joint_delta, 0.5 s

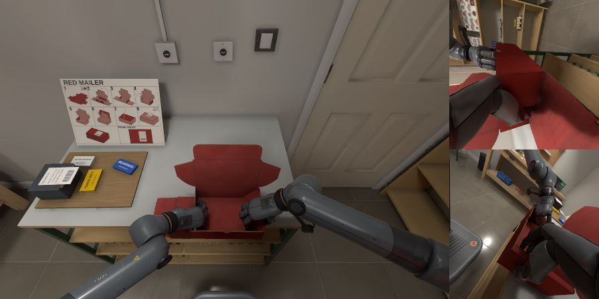R joints 10 56 -48 121 70 -52 -45, 367 -108 849, -1 3 -100, 0 100 3, 38, tips 17 20 123, 26 74 125, 6 75 124, -15 72 121. L joints -11 43 -46 115 20 -18 -60, 423 99 822, 73 -3 -69, 5 100 0, 0, tips 17 -37 123, 24 -51 124, 6 -51 125, -13 -50 121. Torso joints 765. Base. Head 0 50. Camera 126 -1 1516, 65 0 -76, 0 -100 0

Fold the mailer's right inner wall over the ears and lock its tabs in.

R504498493497480489514477t501515498i500490498m500493499r500496499 L501499497488503513495500t504472488i499509496m500502499r500504498 B500500500 E500500
